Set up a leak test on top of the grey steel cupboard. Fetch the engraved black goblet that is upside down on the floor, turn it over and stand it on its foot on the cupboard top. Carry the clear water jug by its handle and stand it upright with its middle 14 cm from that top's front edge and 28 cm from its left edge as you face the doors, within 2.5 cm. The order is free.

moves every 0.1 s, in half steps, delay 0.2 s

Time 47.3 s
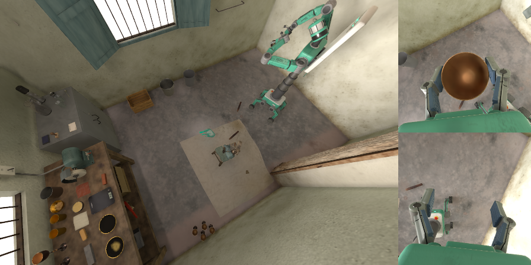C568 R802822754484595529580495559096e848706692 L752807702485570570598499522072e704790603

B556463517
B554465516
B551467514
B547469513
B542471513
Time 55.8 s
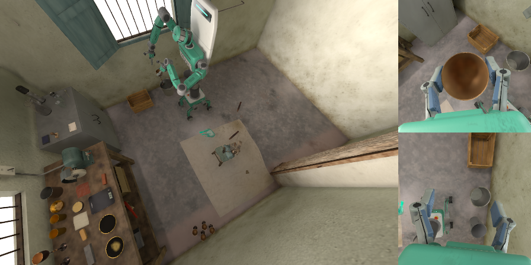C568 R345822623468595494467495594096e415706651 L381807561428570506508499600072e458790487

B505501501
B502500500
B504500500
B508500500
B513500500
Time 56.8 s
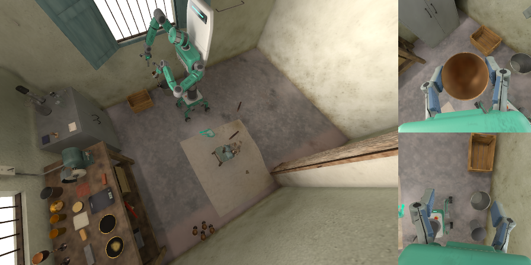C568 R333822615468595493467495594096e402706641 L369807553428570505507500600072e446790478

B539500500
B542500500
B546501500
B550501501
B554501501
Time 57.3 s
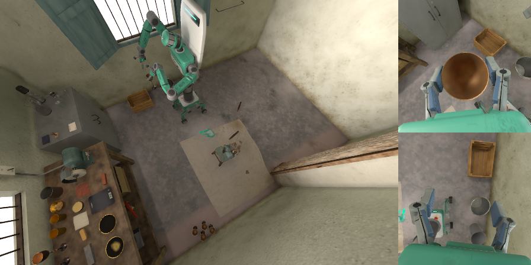C568 R317822605468595493466495594096e388706633 L353807543428570505507499600072e433790470

B557501500
B560501500
B563501500
B565500501
B568500501
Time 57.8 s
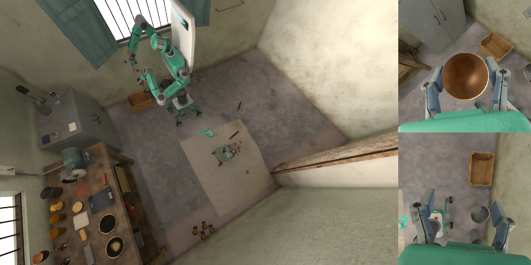C568 R292822589468595493466495594096e363706618 L328807527428570505507499600072e408790454

B570501501
B572501500
B573501500
B575501501
B576501501
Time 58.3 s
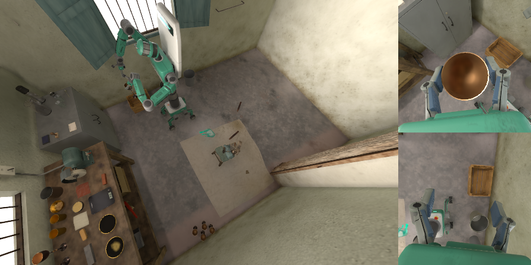C568 R261822570468595493466495594096e333706599 L297807508428570505507499600072e378790436

B577501501
B578501500
B578501500
B578501501
B578501501
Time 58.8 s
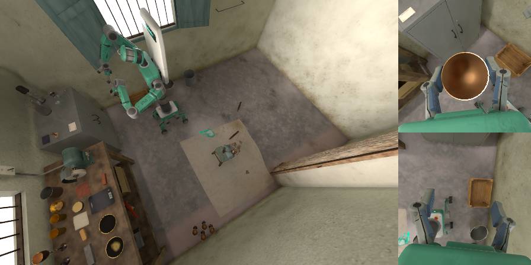C568 R226822548468595493466495594096e298706578 L262807486428570505506499600072e344790414

B578501501
B576501501
B575501500
B574501500
B573501501
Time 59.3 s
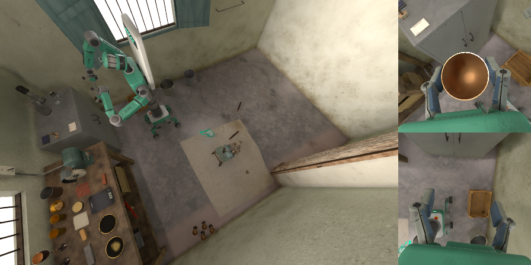C568 R191822526468595493466495594096e263706556 L228807464428570505506499600072e309790393

B571501501
B569501500
B567501500
B564501501
B561501501
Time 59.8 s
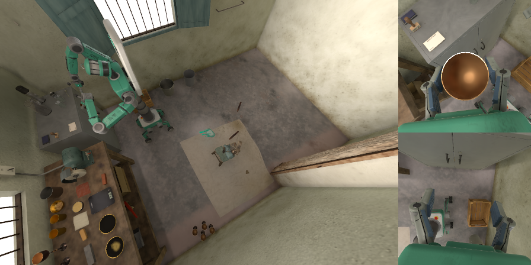C568 R159822506468595493465495594096e231706536 L196807444428570505506499600072e277790372

B559501501
B556501500
B552500500
B548500500
B545501501
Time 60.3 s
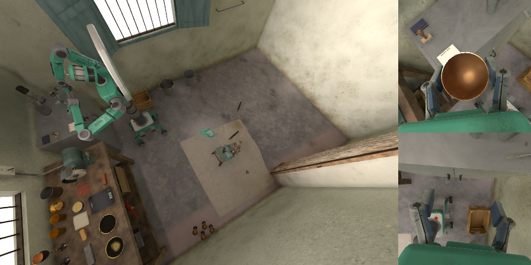C568 R132822489468595493465495594096e203706518 L169807427428570505506499600072e250790355

B541501501
B537500500
B533500500
B529501500
B524501500
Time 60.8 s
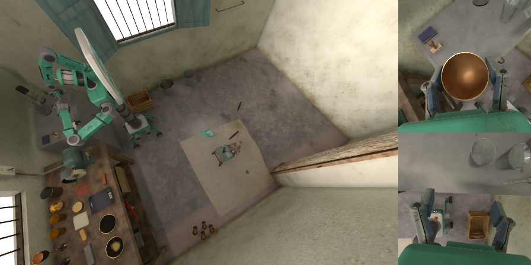C568 R114822477468595493465495594096e184706506 L150807415428570504506499600072e230790343

B520500500
B516500500
B511500500
B506500500
hold
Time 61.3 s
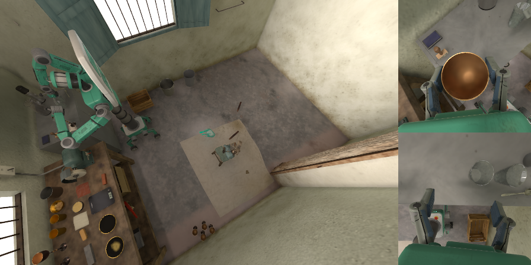C568 R104822471468595493465495594096e173706499 L141807409428570504506499600072e220790336

hold
hold
hold
hold
R483500505500496506460 L491496499
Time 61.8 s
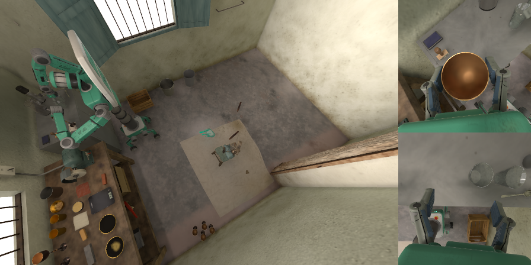C568 R104822471468595493465495594096e172706499 L140806409428570504505499600072e219790336

R460504507501494514460 L480496499500498500500
R435510510503490525460 L468498495500496500500
R420512514503486531500 L459498494500496500500
R416510516505484535500 L448498493500496500500e479504519
R417506519506484536460 L441498493500496500500e476508522
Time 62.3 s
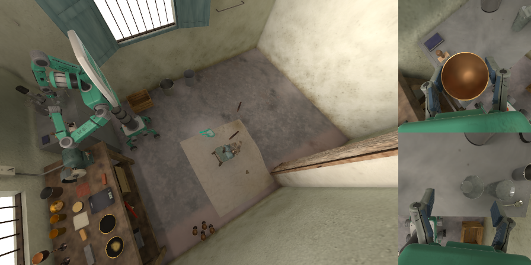C568 R093824472457590492461489591092e169709496 L135807408428570503504499600072e217790337

R422504520508484536500 L439498492501494502500
R428500519509484535500 L438498490499494503500
R434498517512482536500 L436498491498494501500
R440496517514482535500 L436496491500494500500e471500531
R445496517515484533500 L438496490500494500500
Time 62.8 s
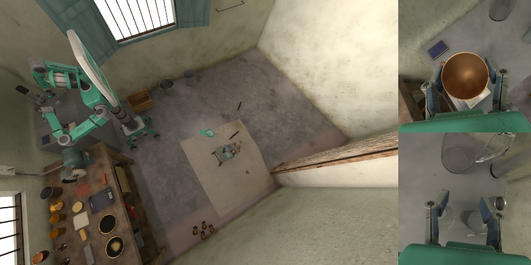C568 R072826477434574489454470583051e161717486 L118808405428570500499500600072e211790342

R450494515515484533500e474548465 L438498490501494502500
R454488514515482533500e465536482 L440494489499494503500
R458490514517482532500e461534494 L443496490
R464492512519484531500e460532501 L445496491500496500500
R467490509519484531500e458528508 L448496493500494500500
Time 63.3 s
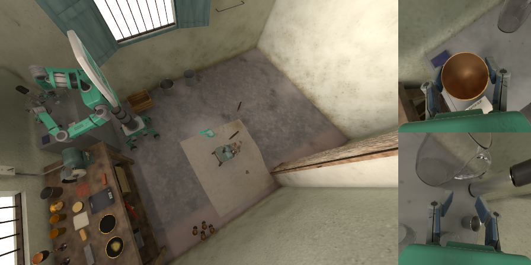C568 R058826480417554486453446570044e155728477 L101808402428570496494500600072e204788351

R472490506519482531500e456526515 L454496492
R476490505518482529500e462532508 L457498493499496503500
R481490501518482529500e471540492 L461500494501496502500
R485488495518482529500e476544483 L467504493501496502500
R491490493518482529500e470538499 L476512494
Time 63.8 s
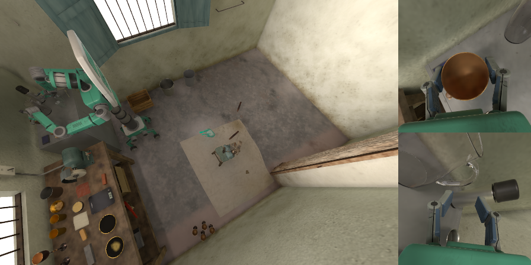C568 R049824482408532479461424552044e145734480 L087809400429570493490500600072e197787360

R493490492518482529500e468534506 L485518495
R497492493518482529500 L495520498500498500500
R498492490518480529500 L502520499
R502492489517482528500 L504518500500500500500
R505492490516484524500 L504514499
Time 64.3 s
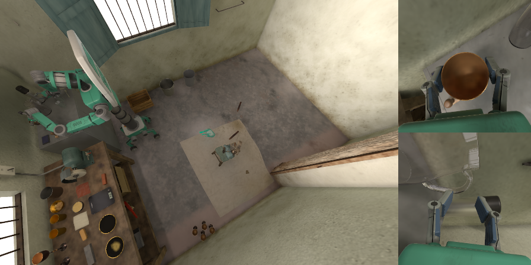C568 R046823481406512467477408532044e139743478 L081814399429570491488500599072e195789365

R505494492512488519500 L506508500
R505494492508490514500 L506506500
R504494494505494509500
L504504499
hold
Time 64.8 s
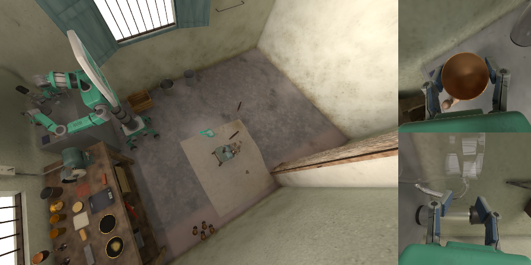C568 R046822478410500456490402519044e137752475 L081817400428569492488500599072e195791364

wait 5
L504496499
hold
hold
hold
R489494494500498500500 L504500500500500500532
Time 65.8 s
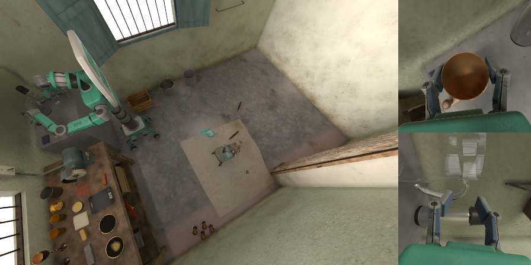C568 R046822478410500456491402518044e137752475 L081817399429570492488500599072e195790365

R473494487 L504504500
R458494480500496500500
R449496475 L504504500500500500500
R449496475
R456496476
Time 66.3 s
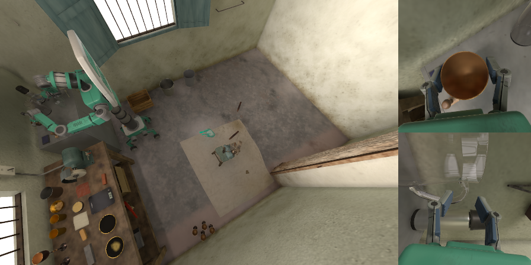C568 R040822476411500454490402518043e135754476 L081818400429570492488500599083e195791365

R469494480 L506494498
R480494486500500500500
R491496493
L504496500
hold
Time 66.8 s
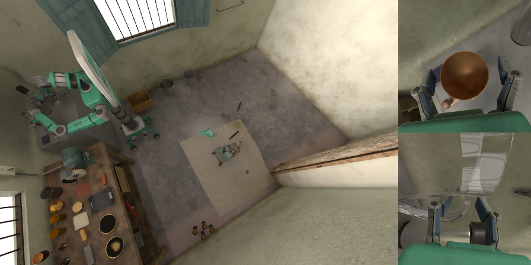C568 R029822470411500454490402518044e132758477 L081818399429570492488500599104e195791364

hold
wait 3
L506496500
hold
hold
hold
